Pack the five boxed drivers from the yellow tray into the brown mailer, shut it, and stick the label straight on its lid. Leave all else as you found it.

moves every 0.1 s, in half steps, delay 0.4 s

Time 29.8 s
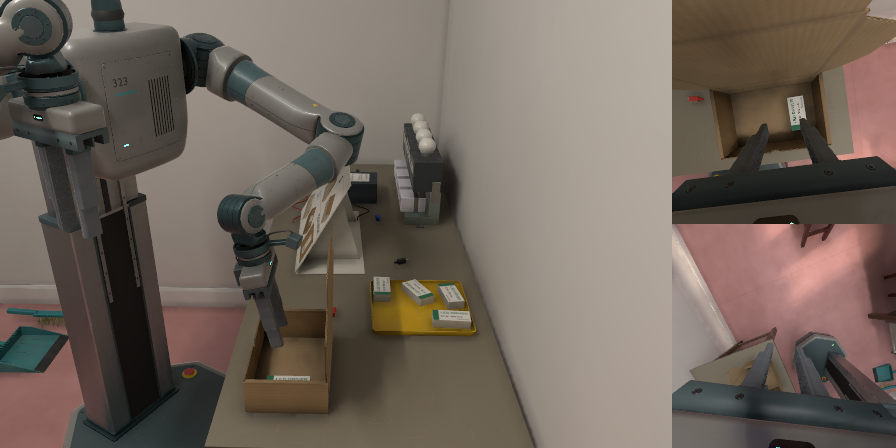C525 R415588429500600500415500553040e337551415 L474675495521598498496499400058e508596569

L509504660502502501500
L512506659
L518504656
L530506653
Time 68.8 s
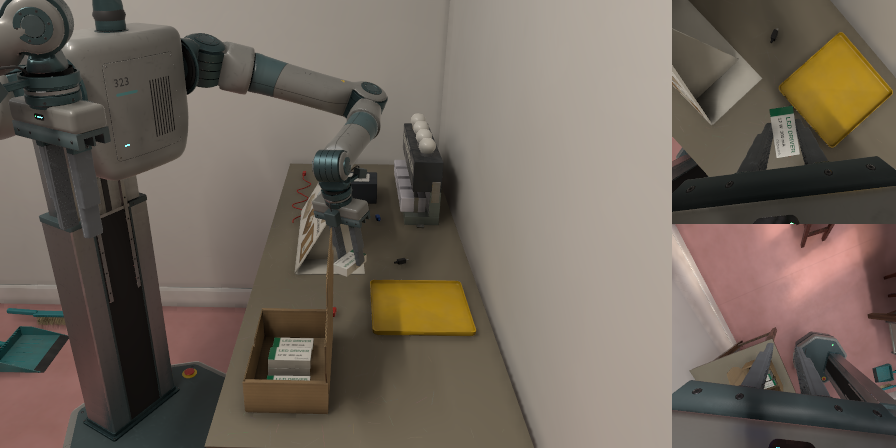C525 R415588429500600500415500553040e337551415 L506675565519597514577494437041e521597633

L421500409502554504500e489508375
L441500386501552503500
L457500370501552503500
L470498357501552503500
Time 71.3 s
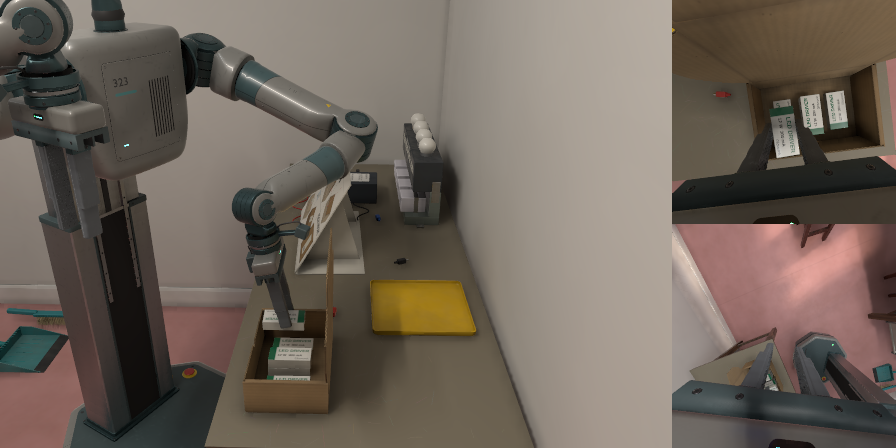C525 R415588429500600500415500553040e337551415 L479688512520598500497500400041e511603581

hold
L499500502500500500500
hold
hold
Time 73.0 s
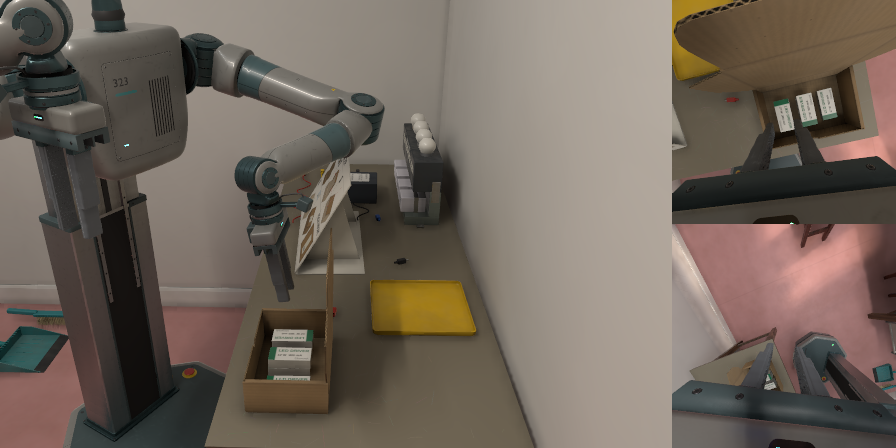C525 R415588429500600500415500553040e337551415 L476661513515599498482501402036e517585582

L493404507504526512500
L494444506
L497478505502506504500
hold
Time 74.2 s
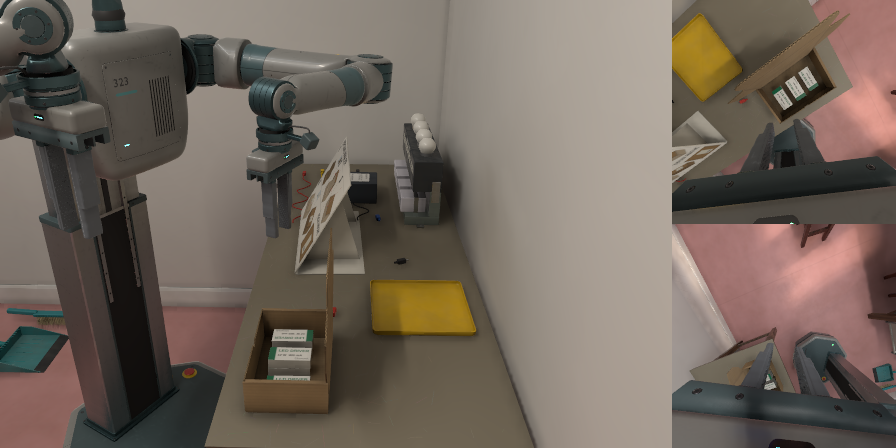C525 R416588429500600500415500553040e337551415 L473630514499600500454500411036e520568585

B487453535
B485447540
B484442544
B483438547
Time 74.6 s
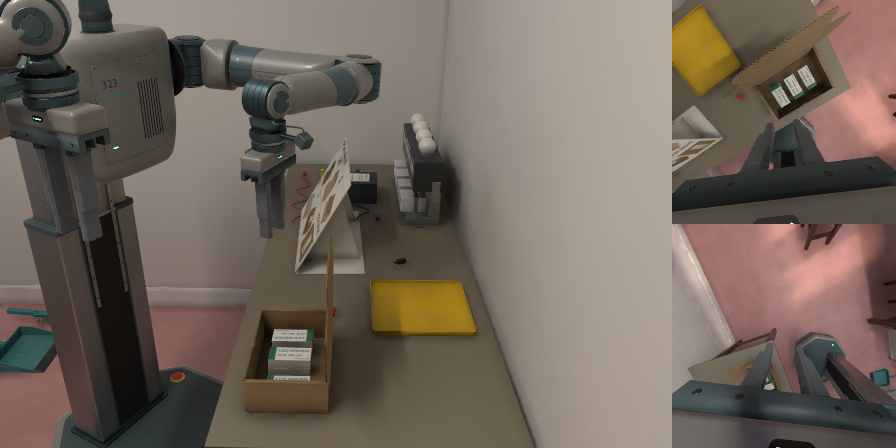C525 R416587424500600500412500547040e338551404 L468630513500600500459500409036e510568586

B483435549
B482434551
B482433551
B482434550
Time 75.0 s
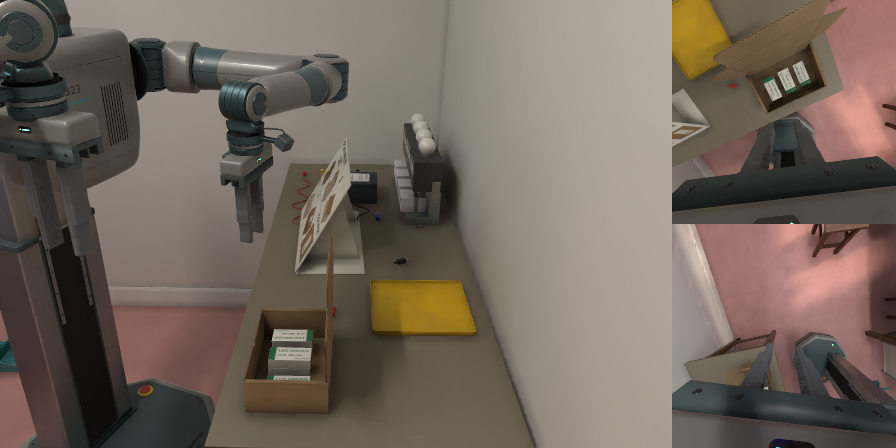C525 R417588413500600500407500536040e343551384 L458630508500600500471500404036e490568586

B483437548
B484441545
B485445541
B486451537
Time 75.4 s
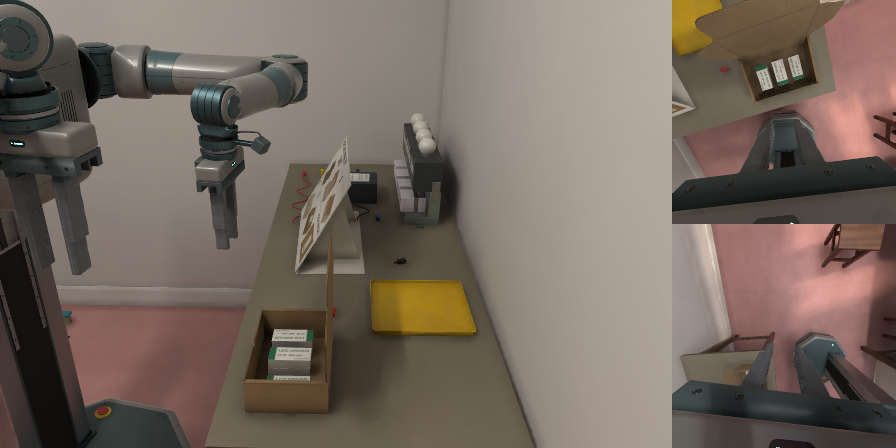C525 R420588401500600500402500522040e352551362 L447630501500600500485500401036e467568583

B488458532
B490466526
R498496506 B493475519
B495484513
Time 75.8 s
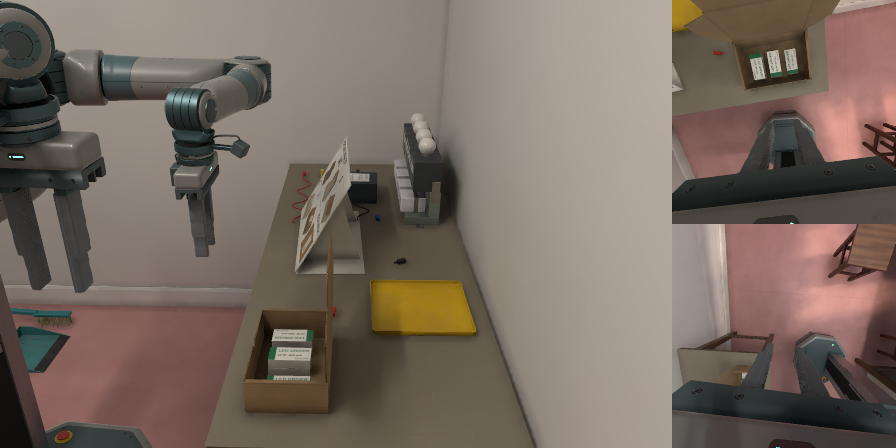C525 R425588391500600500400500509040e362551344 L439630493500600500498500400036e449568578

hold
hold
hold
hold
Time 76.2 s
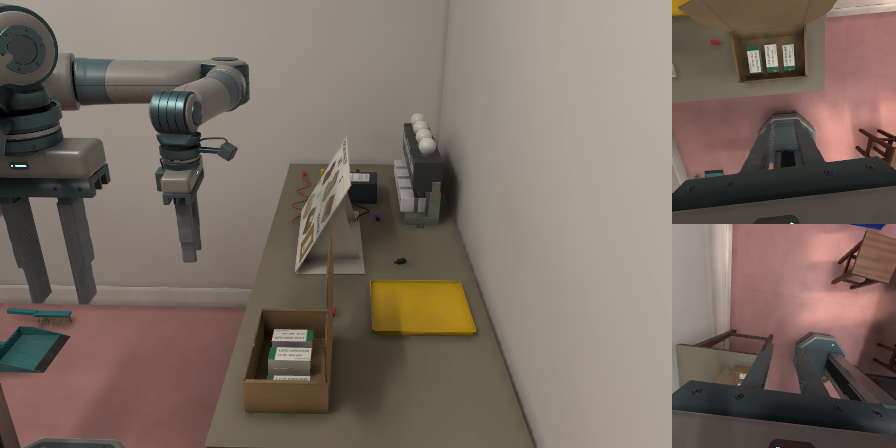C525 R427588386500600500400500503040e367551336 L435630490500600500504500400036e440568575

hold
hold
hold
hold
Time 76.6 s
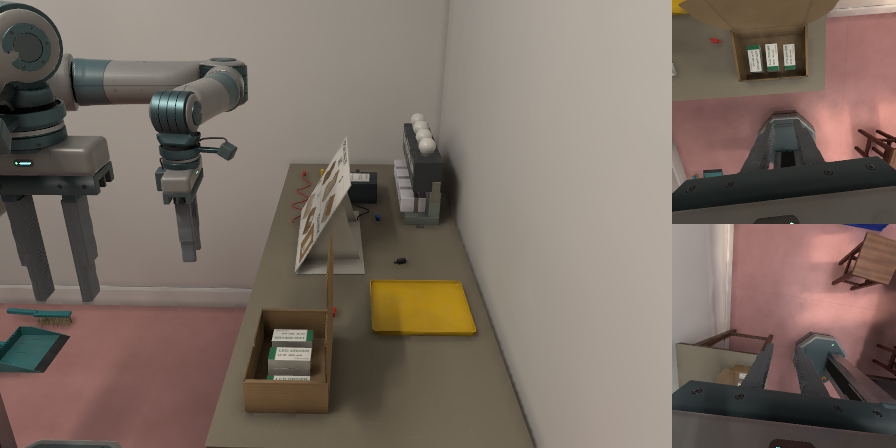C525 R428587387500600500400500503040e367551336 L435630490500600500504500400036e440568575

hold
R498500503 L498502503
R497510501e502512501 L497510501e499514497
R497524501e502528501 L497526501e499528497
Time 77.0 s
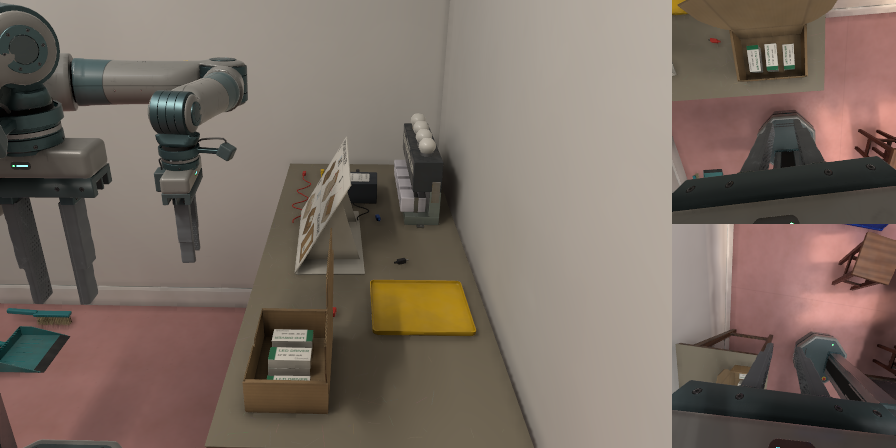C525 R427588387500600500400500503040e367551336 L435630490500600500504500400036e440568575

R497542501e503546502 L497542501e501546498
R498556503e504560501 L499558502e501560498
R498568503e503564499 L499568502e500568500
R498562503e501558498 L498562503e500562500
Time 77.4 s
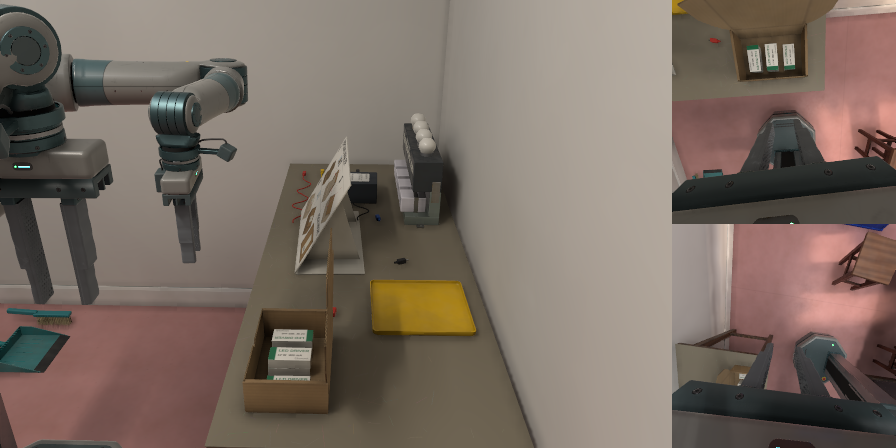C525 R427589387500600500400500503040e367552336 L435632490500600500504500400036e440569575

R496552502e500550500 L498552503e500554500
R496550502e502552501 L496550502e500554500
R496552502e503556502 L496554502e501558498
R498556503e504562501 L499558502e501562498
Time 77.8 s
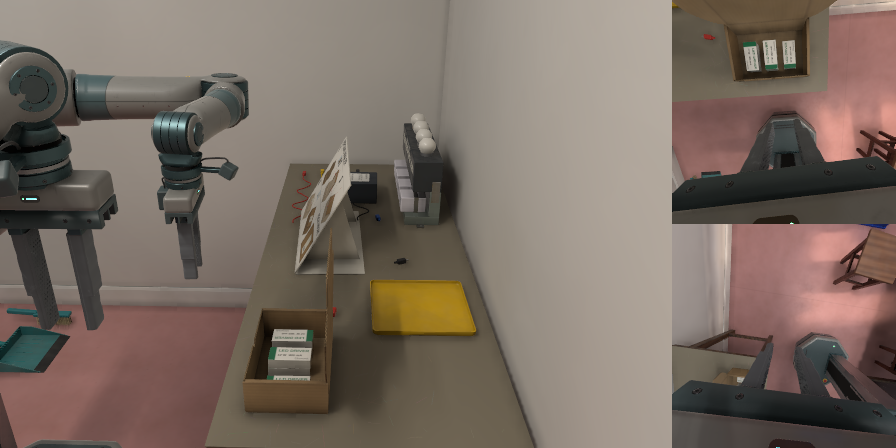C525 R428599387500600500400500503040e367561335 L435642490500600500504500400036e440579575

R499554502e504558501 L499556502e501558498
R499550502e504554501 L499550502e501554498
R498548503e503550502 L496548502e501552498
R498546503e503552502 L496548502e501552498
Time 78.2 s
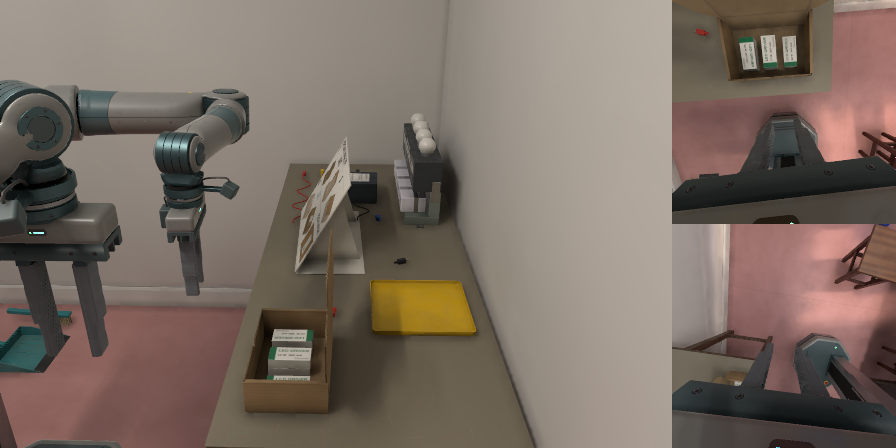C525 R427609387500600500400500503040e367570335 L435652490500600500504500400036e440587575

R498542503e505552503 L498542503e501550498
R499528502e508542503 L499530502
Re508526503
hold
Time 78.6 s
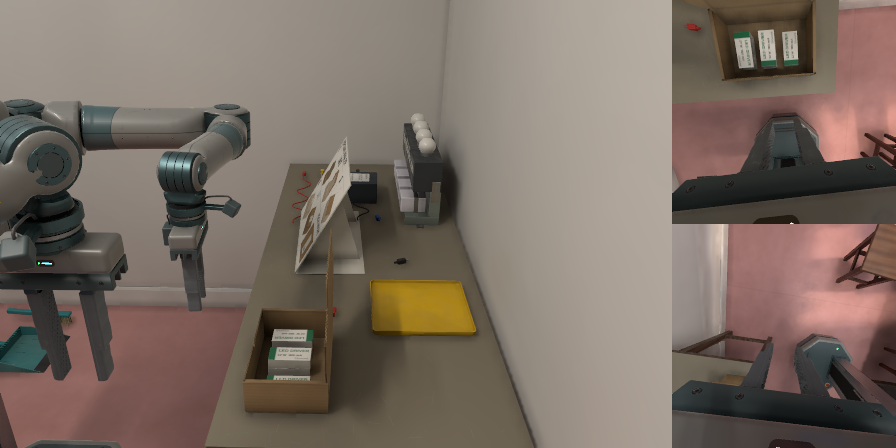C525 R427617387500600500400500503040e367578335 L435660490500600500504500400036e440596575

hold
hold
hold
L531466508
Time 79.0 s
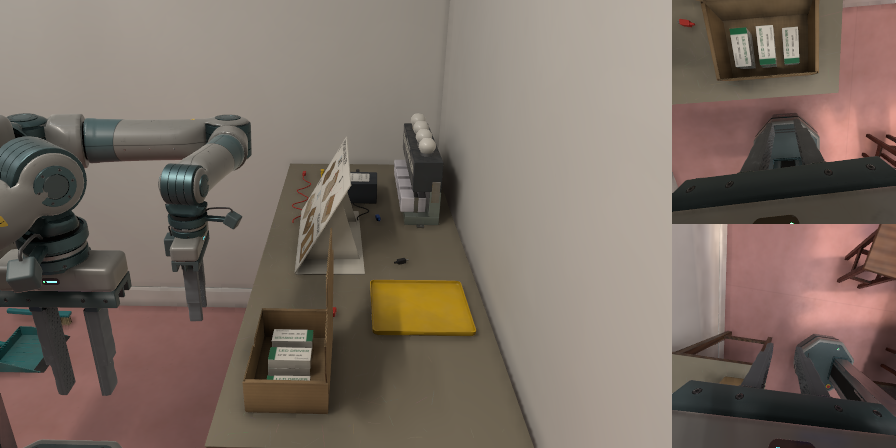C525 R428620387500600500400500503040e367583336 L435662490500600500504500400036e440600575

L562434515500502500500
L591404522
L600396523500504500500
L603394526
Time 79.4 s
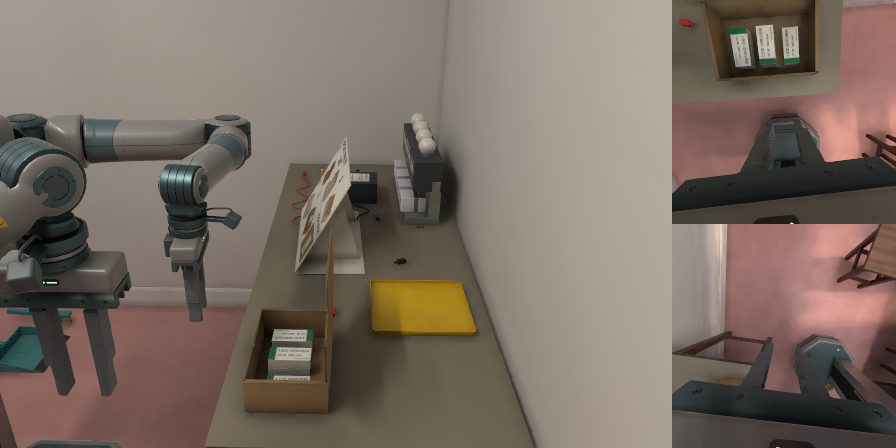C525 R428620387500600500400500503040e367583336 L435662490499600500504500400036e440600575

L603392523498504499500
L603394526e495426489
L606398525499504497500e492416487
L616414527501504498500e493430478
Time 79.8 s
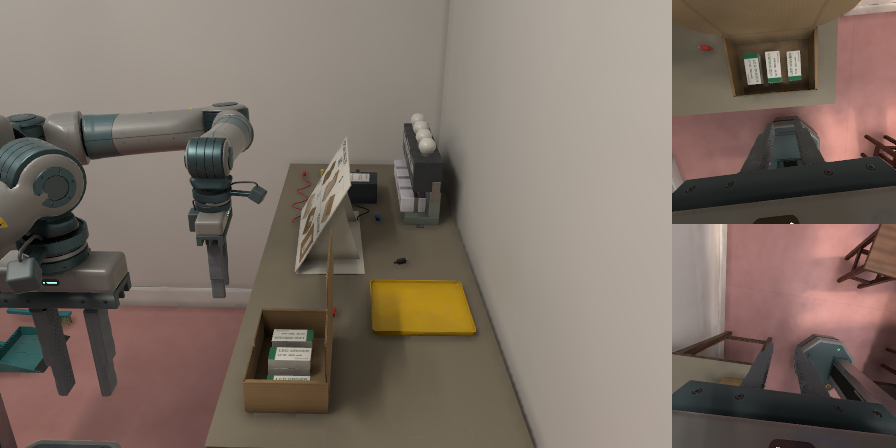C525 R428620387500600500400500503040e367583336 L451647493499600500502500400036e439590577

L627434529501504498500e497450464
L636458531501504498500
L642478532499504497500
R498498503 L644488533499506497500
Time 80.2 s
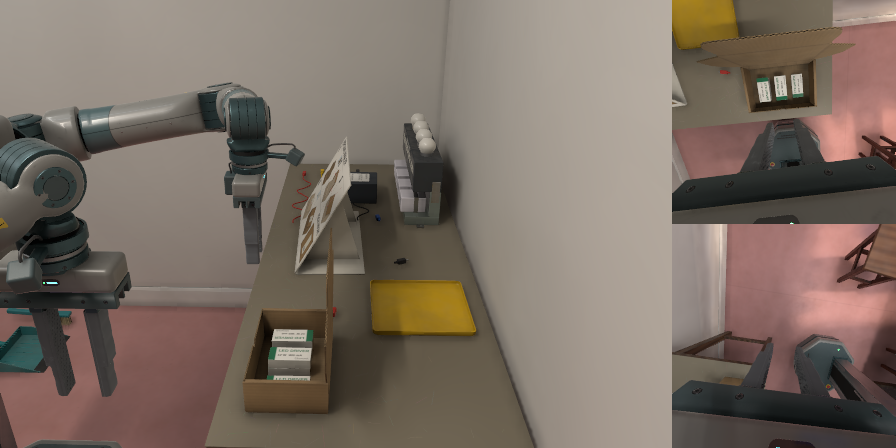C525 R427620387500600500400500503040e367583336 L470629497499600500500500400036e438579575

L636494533
L600496526
L557498516
hold
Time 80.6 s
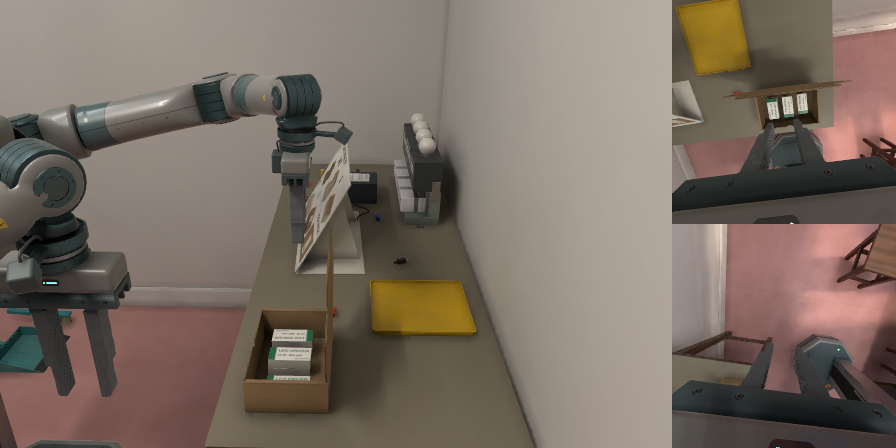C525 R428620387500600500400500503040e367583336 L490626501498600500498500400036e439575567

hold
hold
hold
hold
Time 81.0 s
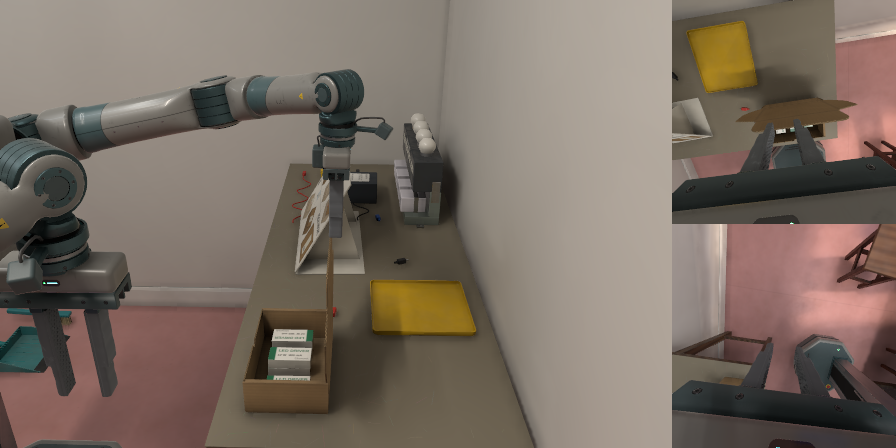C525 R428620387500600500400500503040e367583336 L503625504499600500496500400036e439575559

hold
R531512533506500499496 L492516502
R565524565510500499500 L485530504
R595536592514500500500e593500541 L475538505
R607540603517500499500e599502547 L468534505
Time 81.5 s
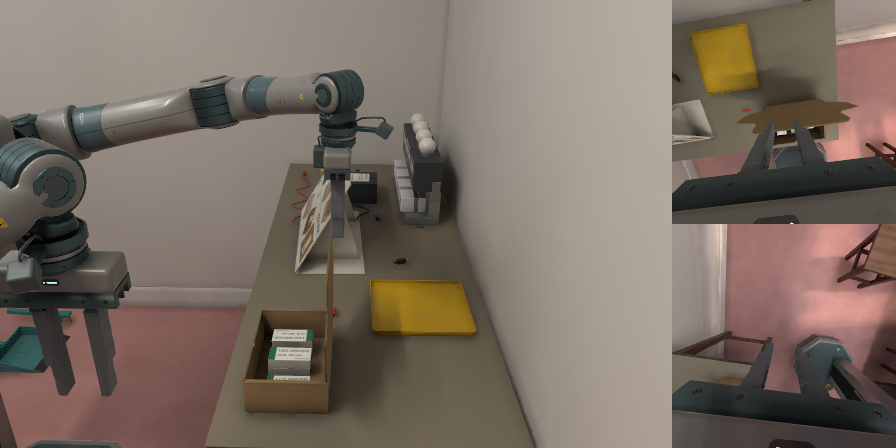C525 R427620387500600500400500503040e367583336 L503625504500600500496500400036e439575559

R609542604517500499500e598506551 L459522504
R606542604518500498500e600510559 L452514504
R609542604518500498500 L447518503
R610542605518502498500 L447520503
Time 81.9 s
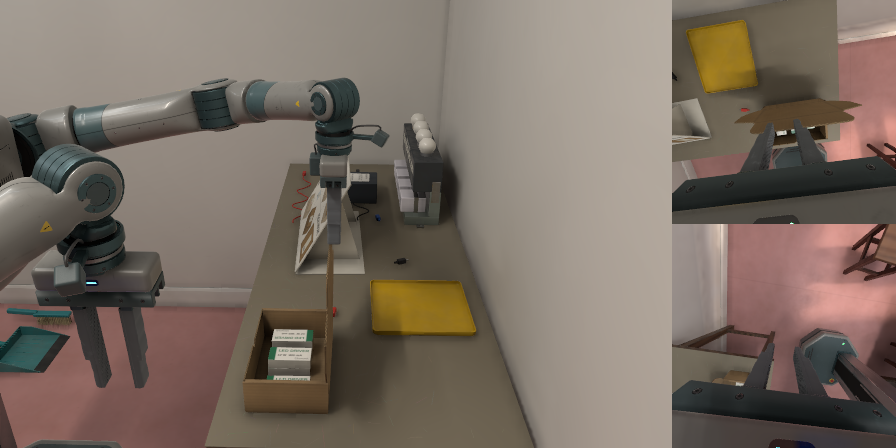C525 R440625398500600506400500503036e379583341 L500630505500600500497500400036e440577563

R613540604518502498500 L445526504
R612542606517502497500 L440534503
R612540606517500497500 L440546503
R612542606517500497500 L445560504
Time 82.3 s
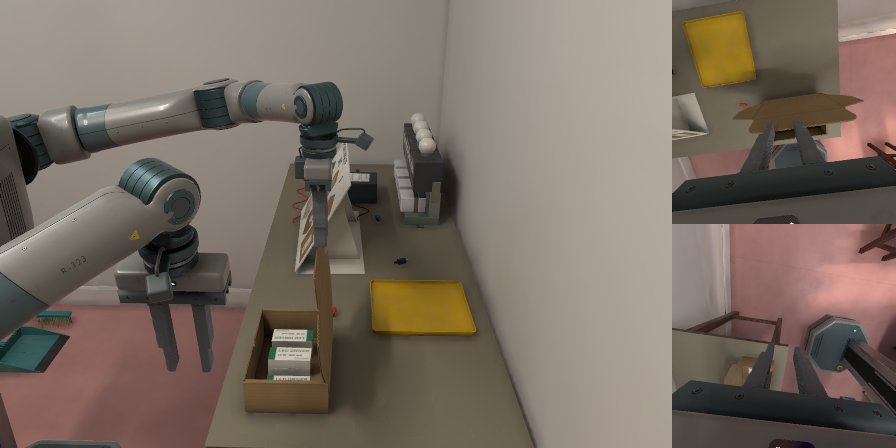C525 R456631414499599516400499503036e394585350 L493631505501600500497500400036e439579570

R613542604518500498500e581528588 L457574503
R613542604518500498500 L470582502
R611540603518502498500 L482578502
R602536599517502497500 L489572502
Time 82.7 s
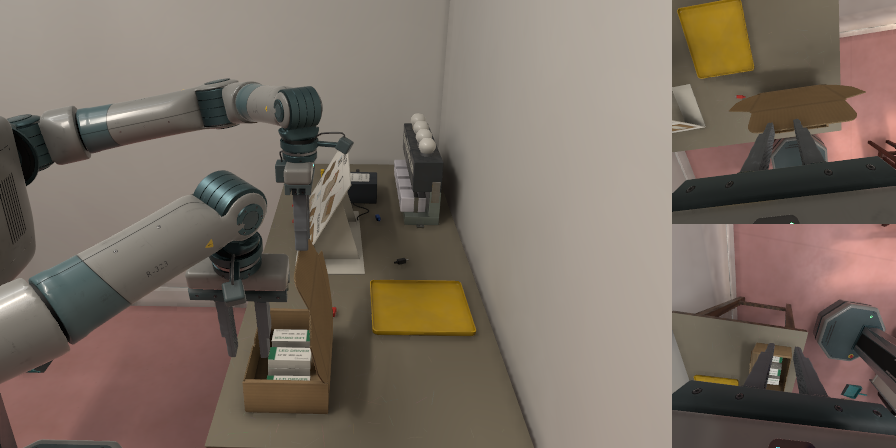C525 R474638430500597525400499503036e408589362 L484634505501600500497500400036e438581576

R574526573512502496500 L502570501
L513566502
L514550500
L509522501
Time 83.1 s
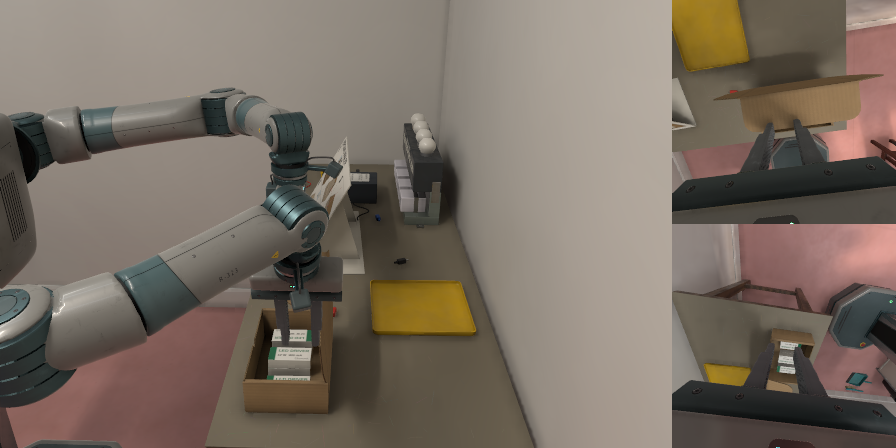C525 R492645446499594534400498503036e421594378 L480647505500600500497500400036e439587579

L503464502
R499498502 L502416504500498500500
L503394509499486502500
L504402515495472504500
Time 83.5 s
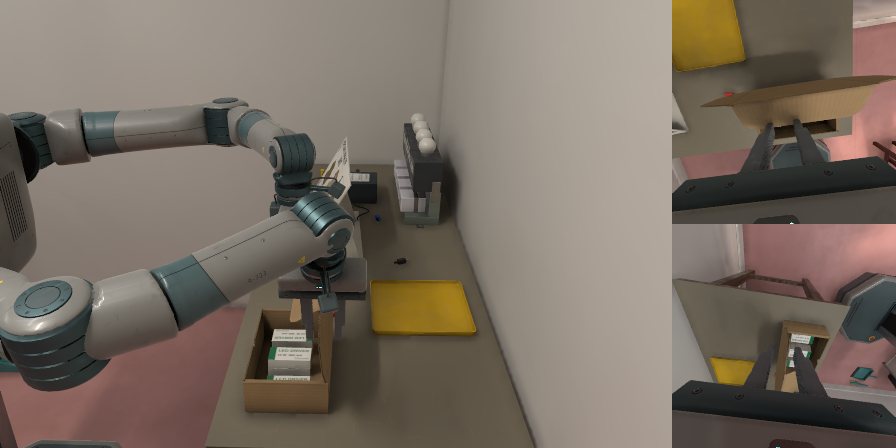C525 R497647451501593537400499504036e424596383 L482654505500600500497500400036e439591579

L506422521493460507500
L511436527491454511500
L512454532491450511500
L512466537491448511500
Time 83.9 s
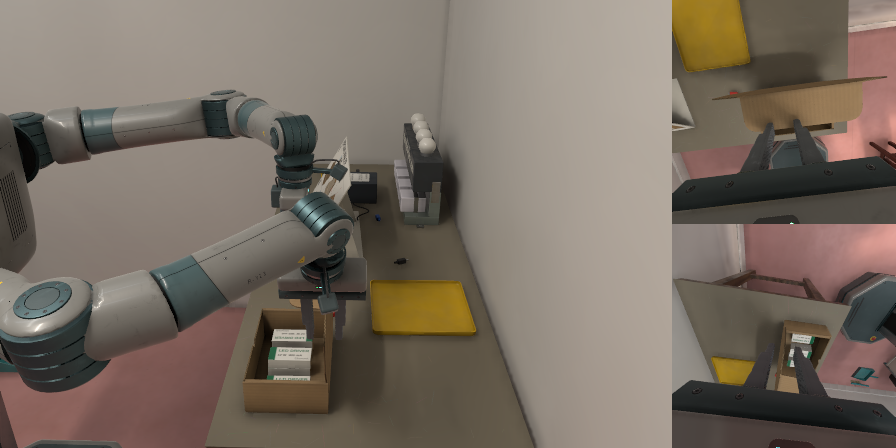C525 R497647451501593537400500504036e424596383 L483642506499600499502499400036e438584579

L510482543491448511500
L511494548491448511500
L513502552491448511500
L514504550491450511500
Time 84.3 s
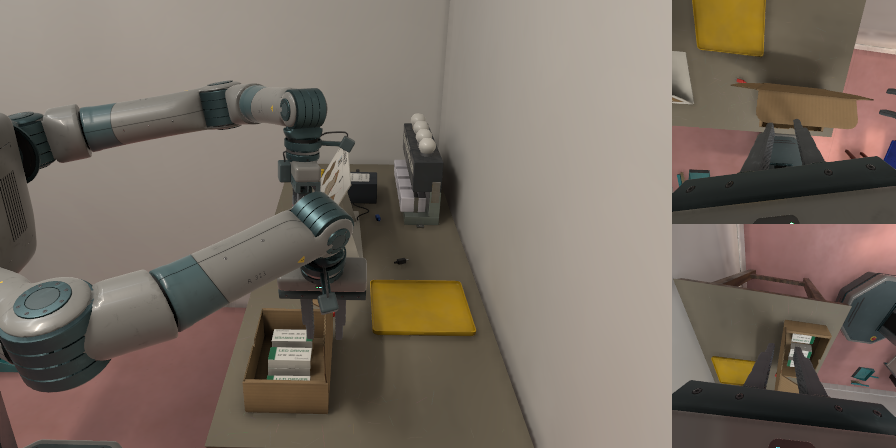C525 R497647451501593537400500504036e424596383 L485633511495600493529495404036e437581582

L514504550489448509500
L514504550489448509500
L514506550491448511500
L516508552491448511500
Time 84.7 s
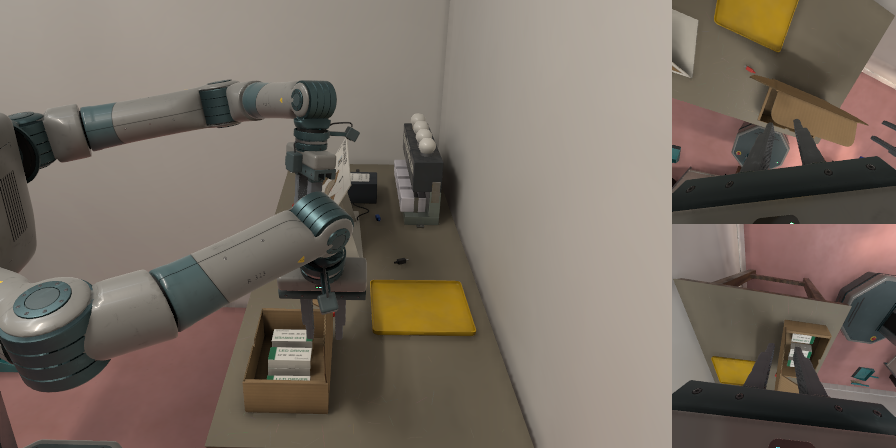C525 R497647451501593537400500504036e424596383 L487633518492599486555493417036e435583589

L516510549491450511500
L518512548491448511500
L521518545491448511500
L524526543491448511500
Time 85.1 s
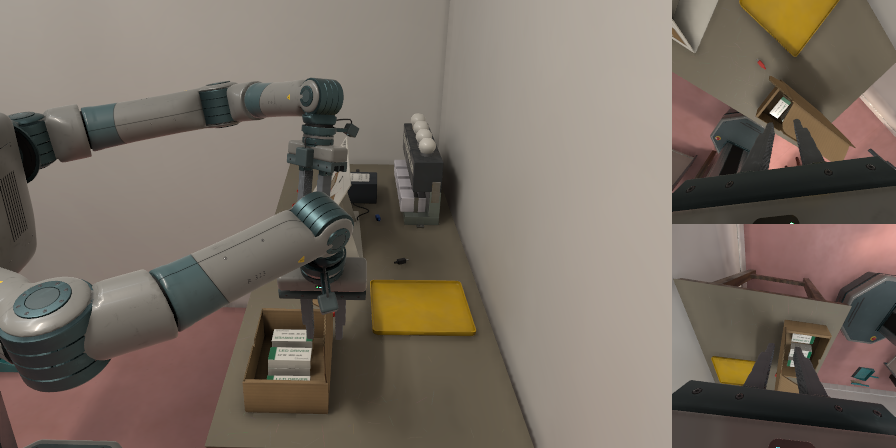C525 R497647452501593537400500504036e424596383 L490634526491597478576492436036e433585596

L527536539491448511500
L530544537489448509500
L533548534490448508500
L534550532492452509500
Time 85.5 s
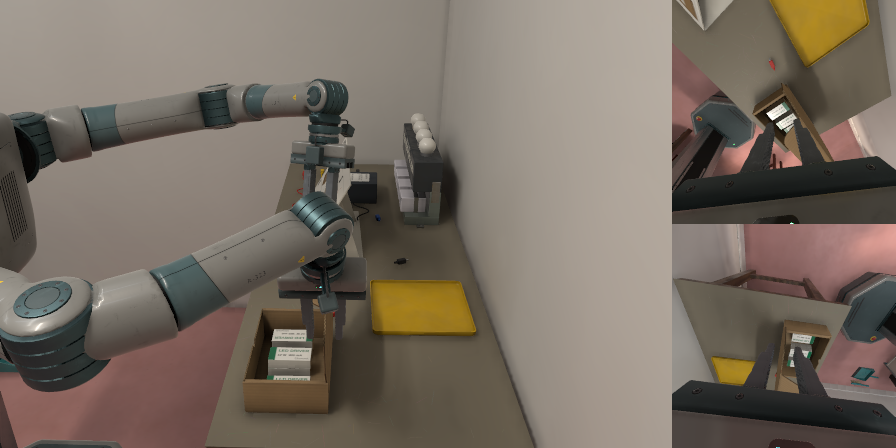C525 R497647452501593537400500504036e424596383 L493637533493595471592495460036e430588603

L524536521494464506500
hold
L504506505
hold
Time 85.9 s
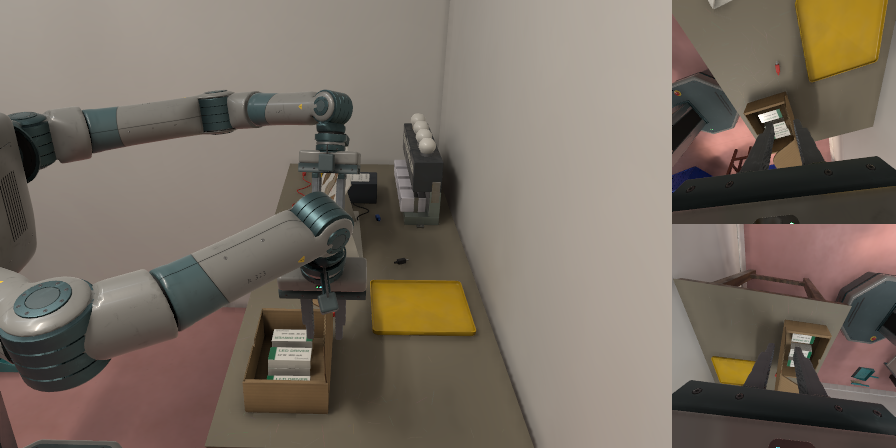C525 R497647452501593537400500504036e424596383 L499644539497593464599499488036e428594607

L497498501500500500500
Re506502506 Le506494492
hold
hold
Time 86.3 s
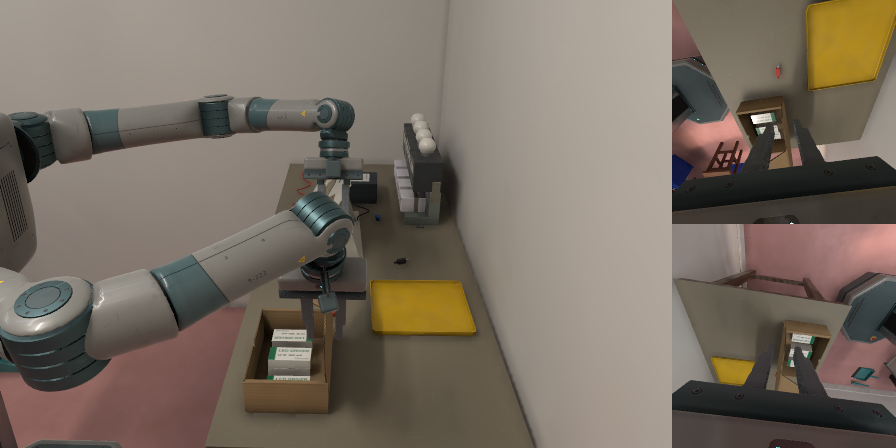C525 R497647452501593537400500504036e424596383 L501647540499593463600500497036e428595608

hold
hold
hold
hold
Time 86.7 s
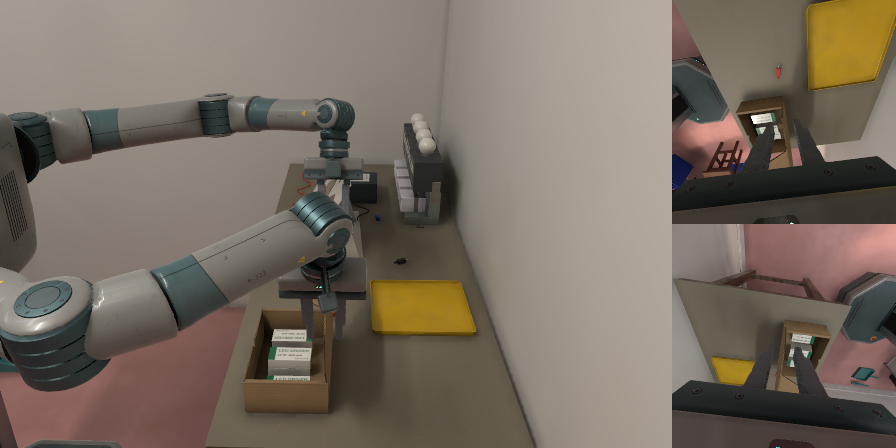C525 R497647452501593537400500504036e424596383 L501647540498593463600500496036e428594608

R497498498
R498498496 L497498498
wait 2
L498498499
R497498501
hold
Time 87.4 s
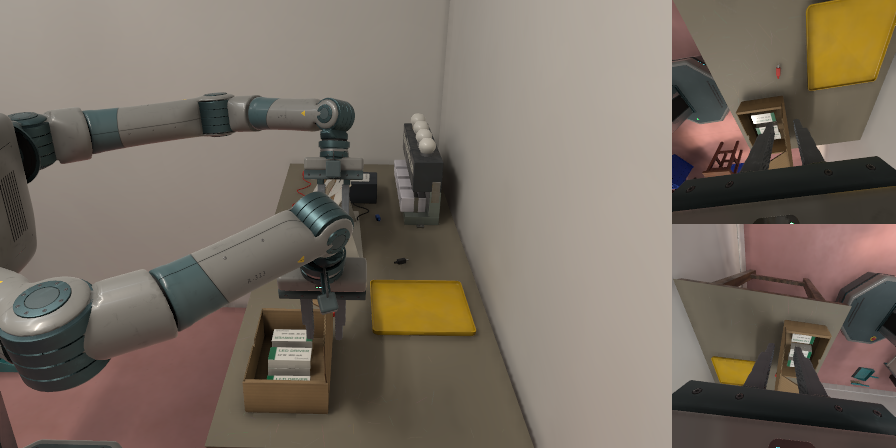C525 R497647451501593537400500504036e424596382 L501647540498593463600500496036e428594608

hold
R497526508501500498484 L497526491501500498484
R497556515 L497554483499500497500
R497582522499500497500e505544511 L497580476
R499586523499500497500e506542513 L499584473499500497500
R498562518 L497564479
R496534509 L496534488
